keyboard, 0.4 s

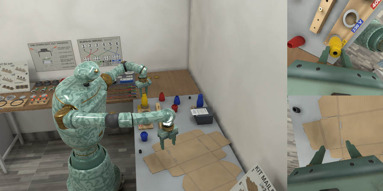R 83 935 1046, 0 100 0, 88 0 48, 66. L -56 909 1615, 0 100 0, -91 0 -41, 35. Base. Camera 1045, -3 49 87, 100 6 0

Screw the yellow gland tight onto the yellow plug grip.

L> q5 x35
